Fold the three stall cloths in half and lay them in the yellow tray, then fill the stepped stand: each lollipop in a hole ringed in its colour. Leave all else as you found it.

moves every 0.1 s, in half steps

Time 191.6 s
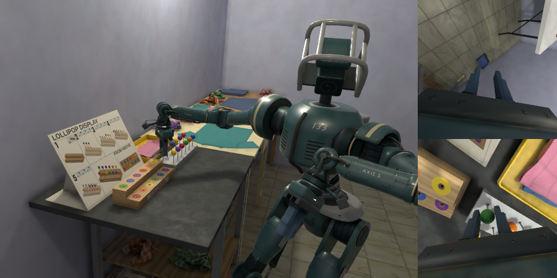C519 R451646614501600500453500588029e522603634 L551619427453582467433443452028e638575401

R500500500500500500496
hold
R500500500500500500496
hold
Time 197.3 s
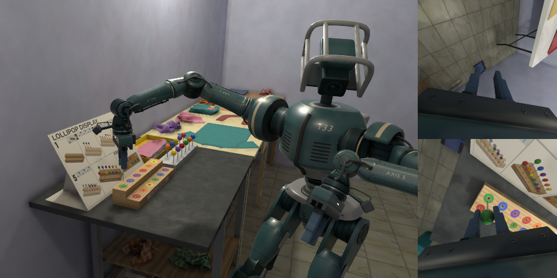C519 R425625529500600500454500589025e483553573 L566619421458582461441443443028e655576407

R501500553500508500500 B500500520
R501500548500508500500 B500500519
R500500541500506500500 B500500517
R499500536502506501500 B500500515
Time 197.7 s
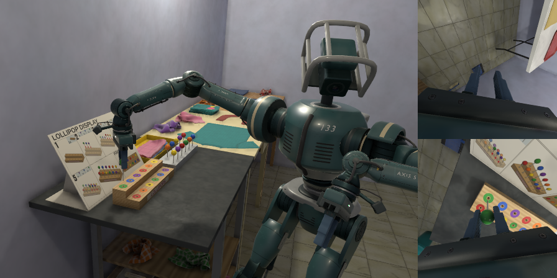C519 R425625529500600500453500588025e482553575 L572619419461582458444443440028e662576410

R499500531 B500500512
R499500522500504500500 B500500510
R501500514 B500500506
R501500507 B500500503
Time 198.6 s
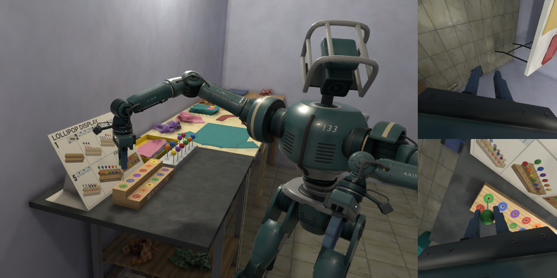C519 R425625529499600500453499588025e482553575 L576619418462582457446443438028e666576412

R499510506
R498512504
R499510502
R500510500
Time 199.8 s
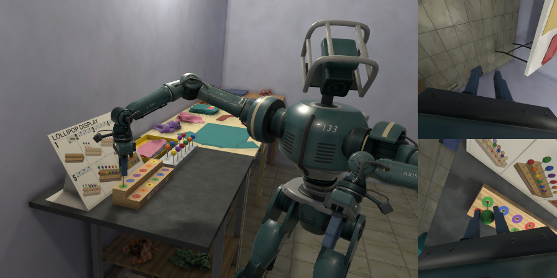C519 R425633529500600500453499588025e481555575 L576619418462582457446443438028e666576412

R500510500
R500508500
R500506500
R500504500
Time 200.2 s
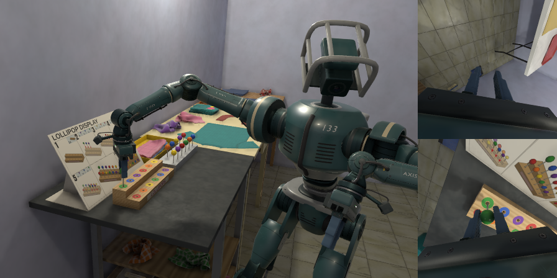C519 R425635529499600500453499588025e481556574 L576619418462582457446443438028e666576412

R500504500
R500504500
R500504500
R500504500
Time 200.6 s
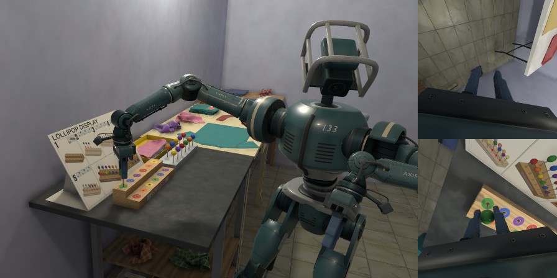C519 R425635529499600500453500588025e480556574 L576619418462582457446443438028e666576412

R500506500
hold
R500504500
R500504500
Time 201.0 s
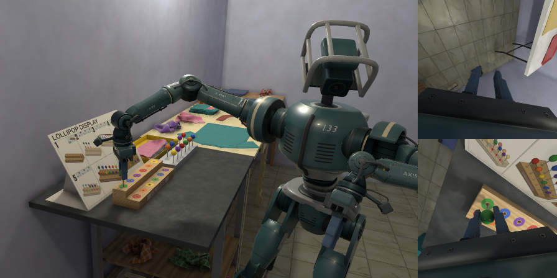C519 R425636529499600500453499588025e480557574 L576619418462582457446443438028e666576412

R500506500
hold
R498504499
R498504499
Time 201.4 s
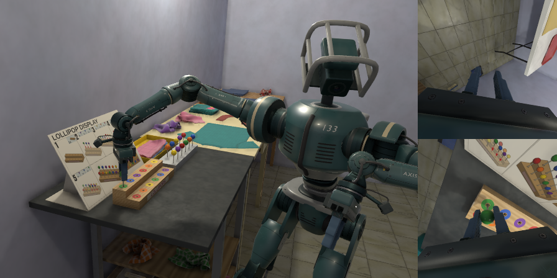C519 R425637529500600500453500588025e480557574 L576619418462582457446443438028e666576412

R500504500
R500506500
R500508500
R500500500
hold
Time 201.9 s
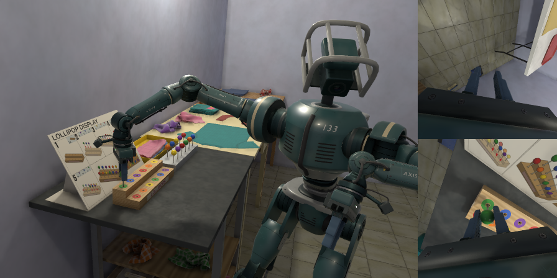C519 R425637529499600500453499588025e480557574 L576619418462582457446443438028e666576412

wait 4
R500502500
R500506500
R500510500
R500514500
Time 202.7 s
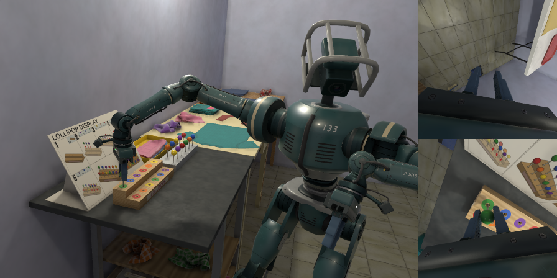C519 R425637529499600500453499588025e480557574 L576619418462582457446443438028e666575412

hold
hold
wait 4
R500510500
R500508500501500498515
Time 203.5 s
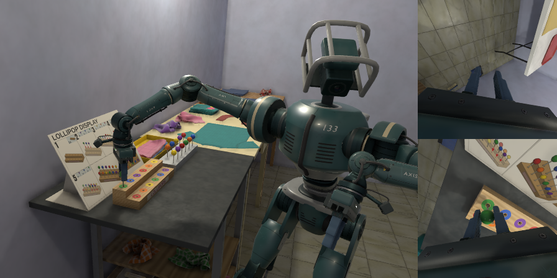C519 R425638529499600500453499588025e480557573 L576619418462582457446443438028e666576412

hold
hold
hold
hold
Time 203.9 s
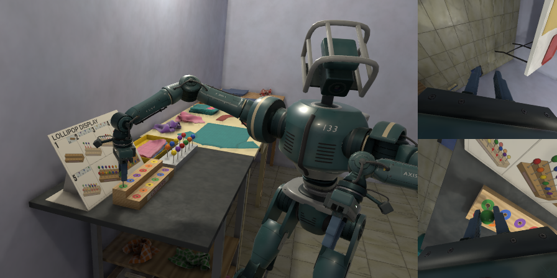C519 R425638529499600501453499588030e480557573 L576619418462582457446443438028e666576412

hold
hold
hold
R500496500
R500478500
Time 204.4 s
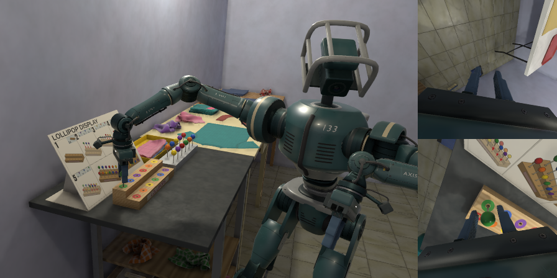C519 R425638529500600501453499588040e480557573 L576619418462582457446443438028e666576412

R501456503498500499500
R503434511
R509426525
R517452557
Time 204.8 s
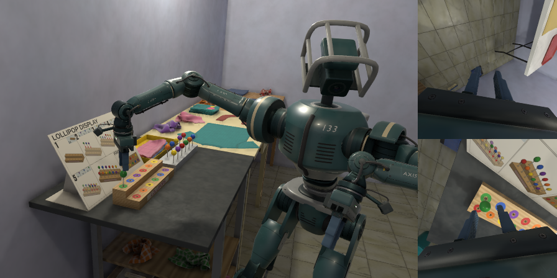C519 R426625532500600500453500588040e482553578 L576619418462582457446443438028e666576412

R524486586
R529506598
R530508596501500498500e532556600
R527508585e528594591
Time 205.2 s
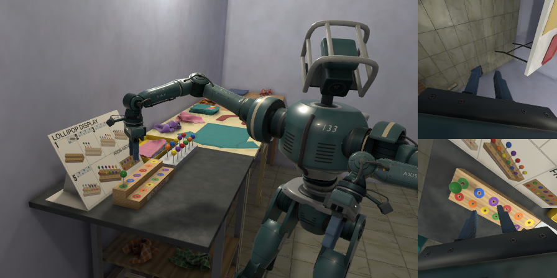C519 R432624551500600499453501588040e489559599 L576619418462582457446443438028e666576412

R523508574e523636572
R522508569e523668542
R525508580e528658520
R531510594e540608522
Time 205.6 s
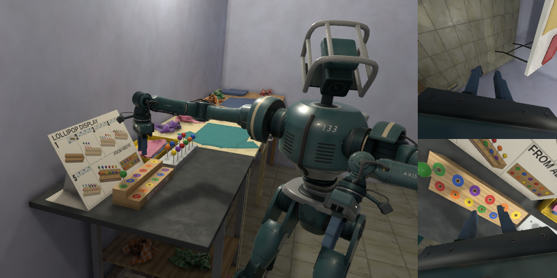C519 R436625567500600499452501588040e494592610 L576619418462582457446443438028e666576412

R533510602e547562530
R530508603e551534537
R530506600e551518539
R530506599e552504542
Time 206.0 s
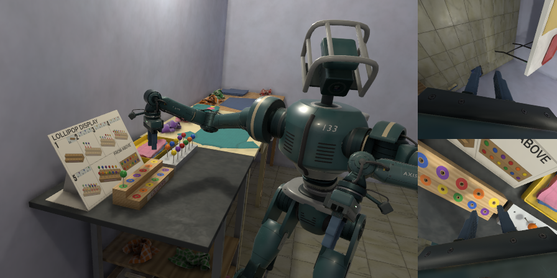C519 R443627588500600499453501588040e505602617 L576619418462582457446443438028e666575412

R530506599e551500539
R530506600e550500534
R530506600e548502529
R529506598e544502524
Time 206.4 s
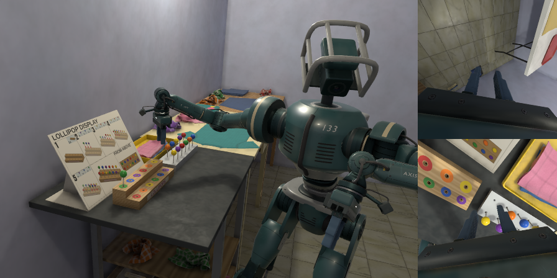C519 R449628610500600500453500588040e517603625 L576619418462582457446443438028e666575412

R530506596
R529508593
R527510583
R523510572
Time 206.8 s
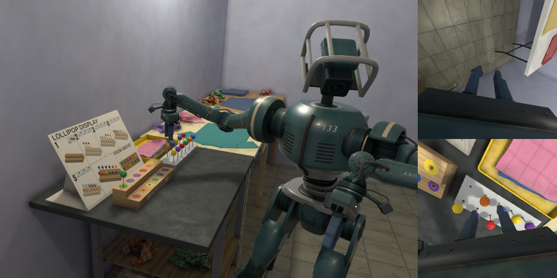C519 R456630630500600500453500588040e525604628 L576619418462582457446443438028e666576412

R516510554
R510510535
R505506516
hold
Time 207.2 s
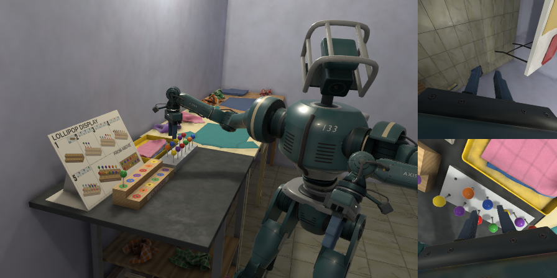C519 R458632639501600500453500588040e527604630 L576619418462582457446443438028e666576412

hold
hold
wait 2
R499500497
hold
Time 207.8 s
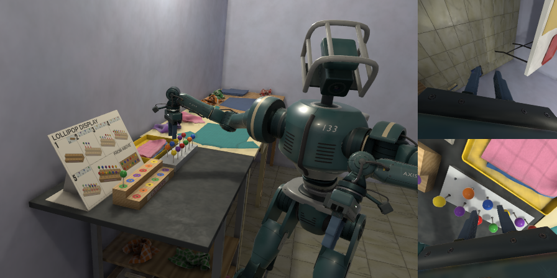C519 R458632638501600500453500588040e527604630 L576619418462582457446443438028e666576412

hold
R500502500
R501510503
R503520504497502501500
R504534502
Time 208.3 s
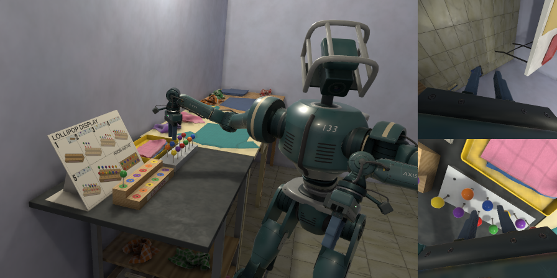C519 R458634639500600500453500588040e528605630 L576619418462582457446443438028e666576412

R502542501
R500542500
R500536500
R500528500
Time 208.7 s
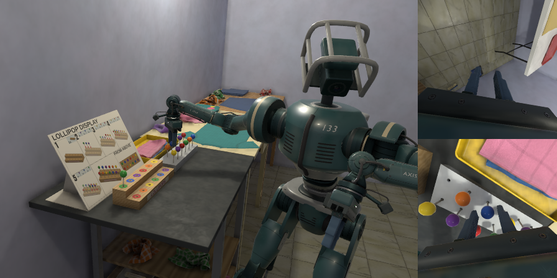C519 R458643639500600499453501588040e530608629 L576619418462582457446443438028e666576412

R500520500
hold
hold
R500500500500500500496
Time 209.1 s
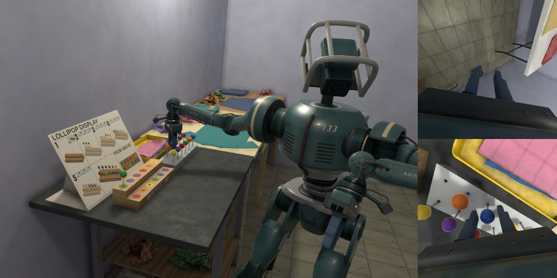C519 R458645639500600499453501588040e531608629 L576619418462582457446443438028e666576412

hold
R500500500500500500496
hold
R500500500500500500496
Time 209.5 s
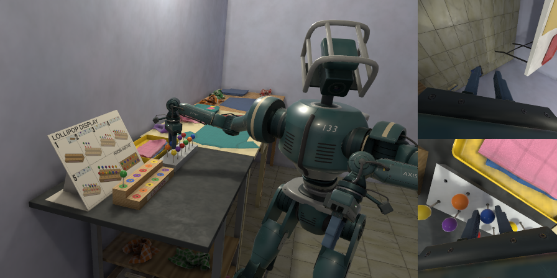C519 R458646639500600499453501588032e531608629 L576619418462582457446443438028e666576412

hold
R500500500500500500496
hold
R500500500500500500496
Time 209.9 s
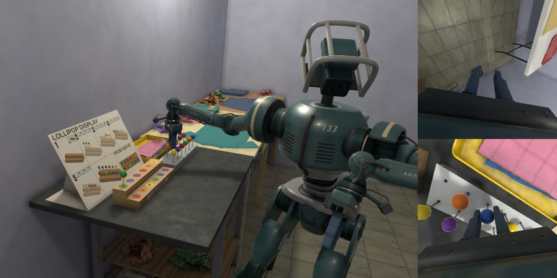C519 R458646639500600499453501588026e531608629 L576619418462582457446443438028e666576412

hold
R500500500500500500496
R500500500500500500505
hold
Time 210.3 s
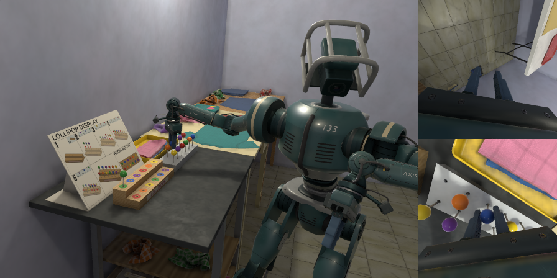C519 R458646639500600499453501588025e531608629 L576619418462582457446443438028e666576412

hold
hold
R500482500
R500460500
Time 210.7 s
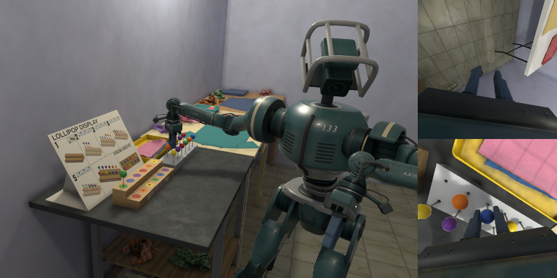C519 R458644639500600499453501589025e530608629 L576619418462582457446443438028e666576412

R500438500
R500424500502498501500
R498416495
R496422486
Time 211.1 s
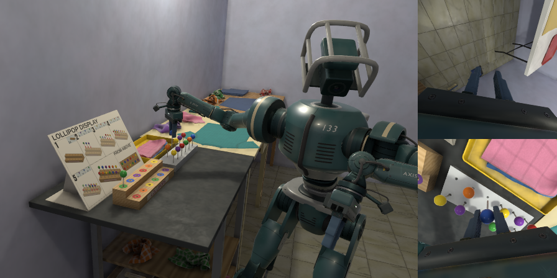C519 R458628638499600500453500588025e527602630 L576619418462582457446443438028e666576412

R487444461
R480470437
R476488423e480482496
R475498420
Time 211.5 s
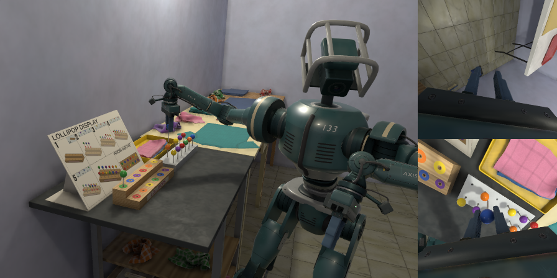C519 R455620626500600500453500588025e523596630 L576619418462582457446443438028e666575412

R473502419500500500500
R473504419
R475502420e461504479
R475500420
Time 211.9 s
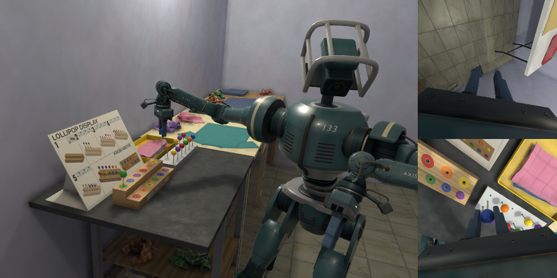C519 R449621608500600501453500588025e516595627 L576619418462582457446443438028e666576412

R473500419
R473502419
R473502419
R476502419e460480474
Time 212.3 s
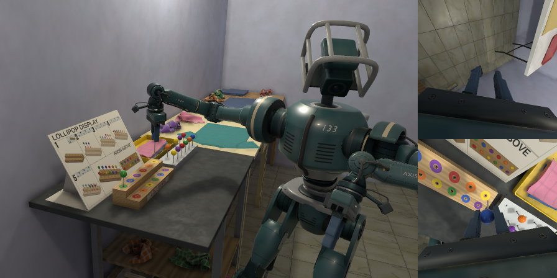C519 R443621591500600501453499588025e507591622 L576619418462582457446443438028e666576412

R476502419e461476472
R473502419e460468469
R473502419e458464464
R475502420e459462462
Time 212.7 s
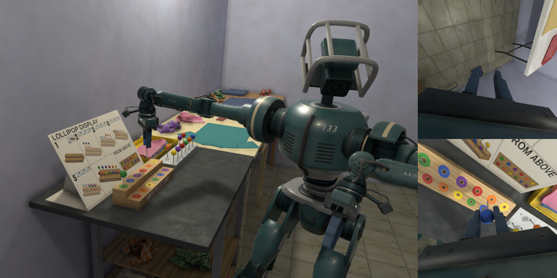C519 R438622573500600500453500588025e497585614 L576619418462582457446443438028e666576412

R476500419
R474502418
R473502419
R475504420e466442441
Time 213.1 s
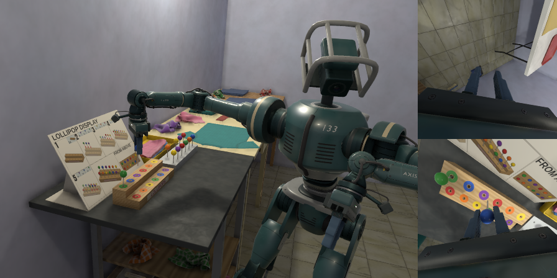C519 R433622555500600500453500588025e489574604 L576619418462582457446443438028e666576412

R480510432e472446443
R483516447
R489526466
R493526483e493490483
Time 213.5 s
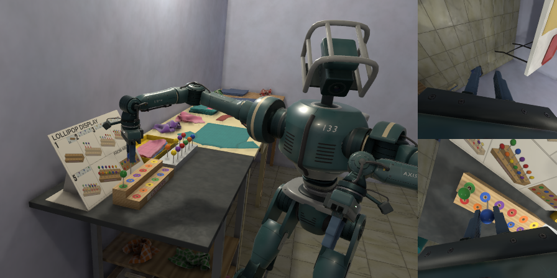C519 R429626543500600500453500588025e484566593 L576619418462582457446443438028e666576412

R497514494e498492492
R499502497e499496497
hold
hold
hold
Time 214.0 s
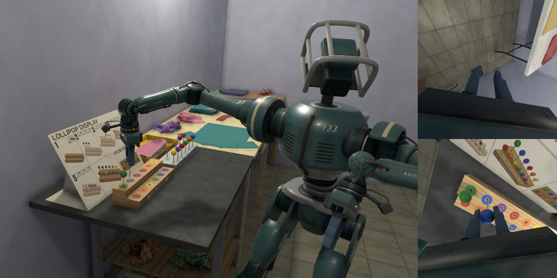C519 R429628542500600500453500588025e484565592 L576619418462582457446443438028e666575412

R503502499
R504506497
R502508496
R501510498
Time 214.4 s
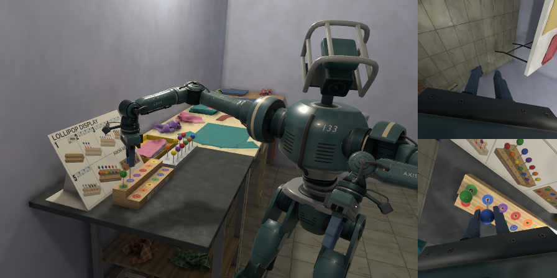C519 R429629541500600500453500588025e484565592 L576619418462582457446443438028e666575412

R500512500
R502512501
R500512500
R500512500
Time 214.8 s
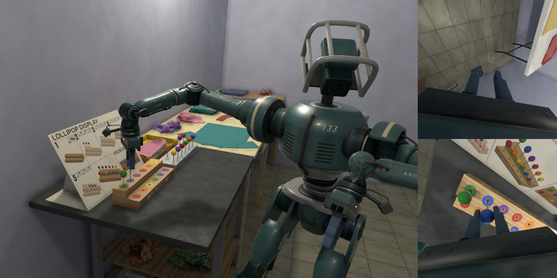C519 R429632541500600500453500588025e484566592 L576619418462582457446443438028e666575412

R500510500e498492495
R500510500e500490496
R498510499
R500512500
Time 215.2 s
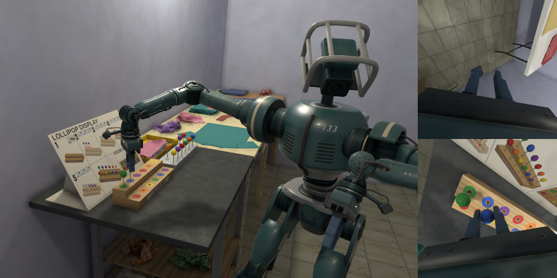C519 R429634541500600500453500588025e483564591 L576619418462582457446443438028e666575412

R500512500
R500512500
R500510500
R500510500
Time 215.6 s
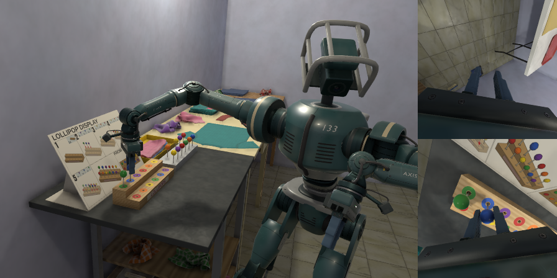C519 R429637541500600500453500588025e483565591 L576619418462582457446443438028e666575412

R500510500
R500508500
R500504500
R500504500
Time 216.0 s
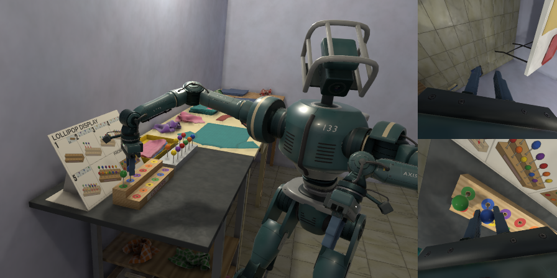C519 R429638541500600500453500588025e483565591 L576619418462582457446443438028e666575412

R500506500e498492495
R500508500e498490492
R500500500e499506502
hold
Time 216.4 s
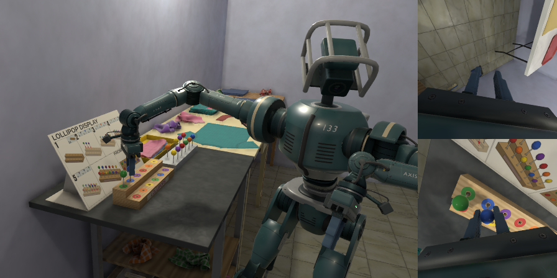C519 R429638541500600500453500588025e483565590 L576619418462582457446443438028e666576412

hold
hold
hold
hold
R500500500500500500515
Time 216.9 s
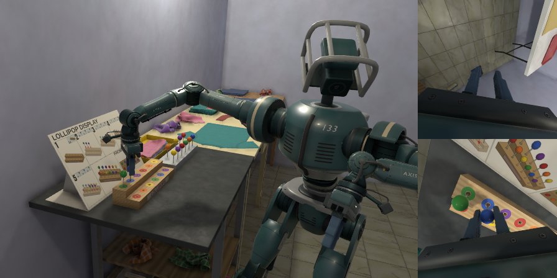C519 R429638541500600500453500588026e483565591 L576619418462582457446443438028e666575412

hold
hold
hold
R500492500
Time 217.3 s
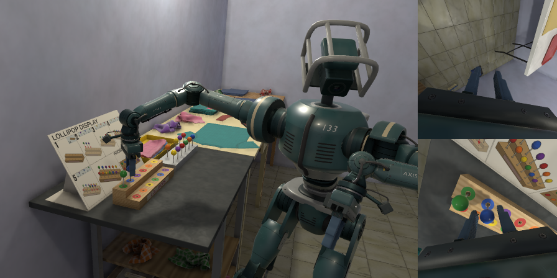C519 R429637542500600500453500588040e483565591 L576619418462582457446443438028e666575412

R500472500
R503448504
R505426512
R515434531
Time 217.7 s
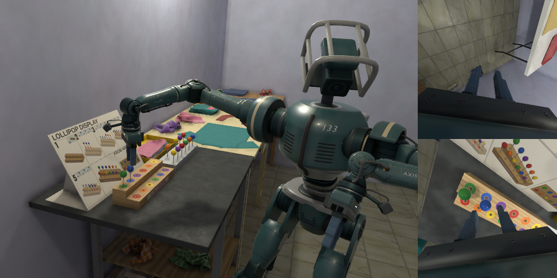C519 R430625543499600500453500588040e485563593 L576619418462582457446443438028e666575412

R530468562
R538498585
R542510589
R542512589e546620557
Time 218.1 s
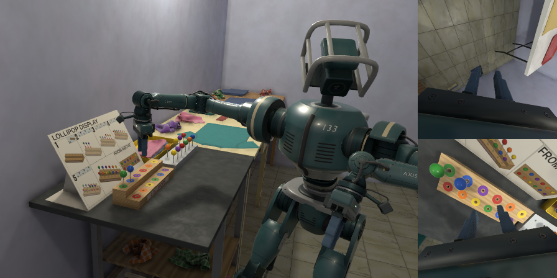C519 R438624560499600499453500588040e492579609 L576619418462582457446443438028e666575412

R542512589501500498500
R544512590e553584536
R545512588e557554538
R543510592e561530542
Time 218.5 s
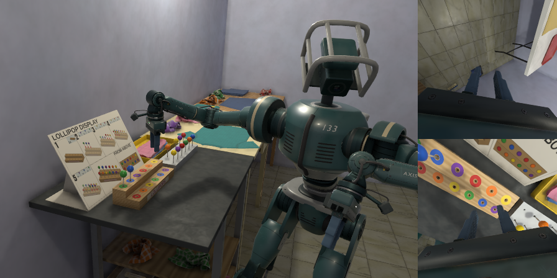C519 R447626580500600499453501588040e504598618 L576619418462582457446443438028e666575412

R543508592e565514544
R544508590e564516537
R542508589e563520530
R542510589e564514528
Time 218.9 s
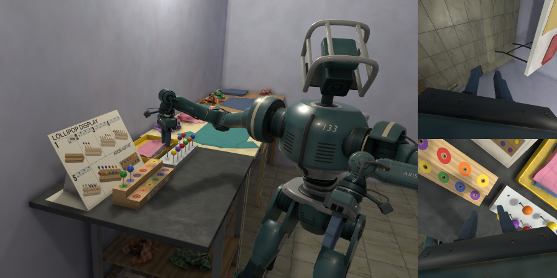C519 R457627600500600499453500588040e518603626 L576619418462582457446443438028e666575412

R542510589e563506527
R541508584e558506523
R537510575e550506516
R528512561
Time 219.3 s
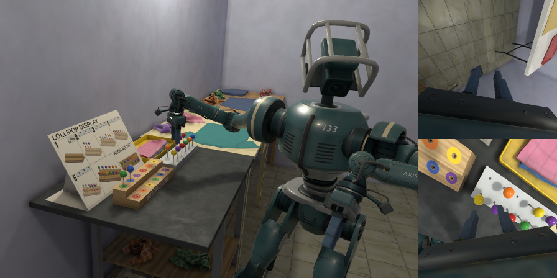C519 R465630617500600500453500588040e531605631 L576619418462582457446443438028e666576412

R520512543
R513508526
R505504512
hold
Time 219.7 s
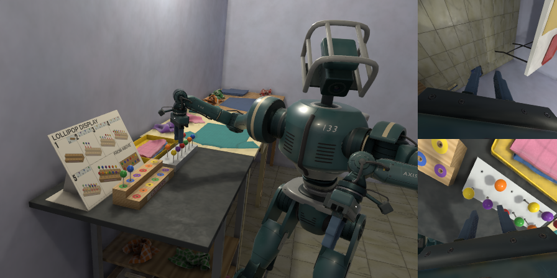C519 R467631622500600500453500588040e536605632 L576619418462582457446443438028e666576412

R500500500
hold
R500504500
R502514501
R502528501
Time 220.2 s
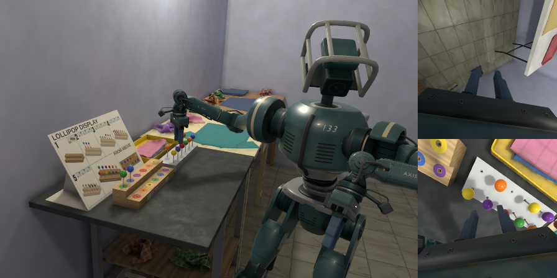C519 R467632622500600500453500588040e536606632 L576619418462582457446443438028e666576412

R500540500500502500500
R500546500
R500542500
R500534500
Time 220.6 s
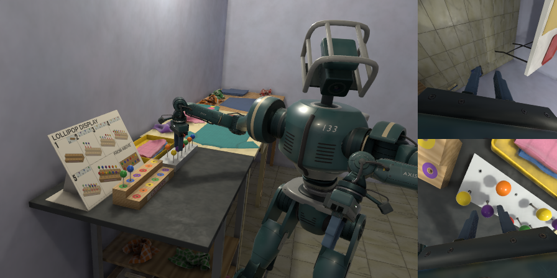C519 R468642622500600500453500588040e539608631 L576619418462582457446443438028e666576412

R500526500
R500516500
R500506500
hold
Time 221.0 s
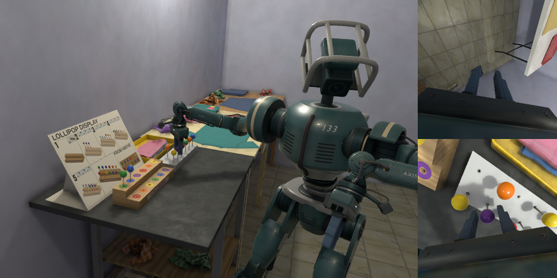C519 R468645622500600500453500588040e540609631 L576619418462582457446443438028e666576412

R500500500500500500496
hold
R500500500500500500496
hold
